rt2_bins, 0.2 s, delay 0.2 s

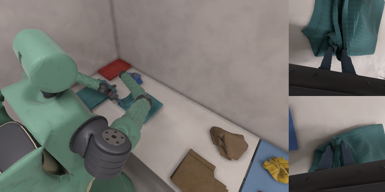R 779 296 49, 33 -55 -77, -10 -83 55, 24. L 551 305 49, 33 -54 -77, -10 -83 54, 22. Base. Camera -3 -470 1124, 51 45 -73, 66 -75 0

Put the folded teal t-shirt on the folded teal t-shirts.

0 128 128 128 128 128 128 199 128 128 128 128 128 128 205 128 128 128
